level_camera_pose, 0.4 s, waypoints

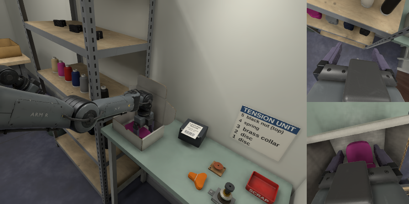R 3 619 708, 6 100 -5, -69 0 -73, 94. L -509 483 780, 35 78 52, 83 -1 -55, 94. Base. Camera 1440, 4 51 86, 100 -9 0
R501655427506600495431500427094 L373621445535578552583499445094 B500500500

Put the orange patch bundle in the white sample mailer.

R502639425506600494429500430094
